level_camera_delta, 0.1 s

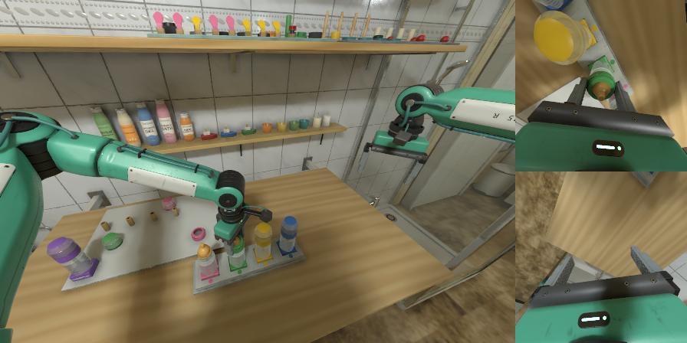R 376 292 427, 0 100 0, -87 0 49, 110. L -67 466 315, -1 100 0, -42 0 -91, 52. Base. Camera 1459, 0 55 83, 100 0 0

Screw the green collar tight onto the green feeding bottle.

R500500500 L500502500500502500490 B500500500
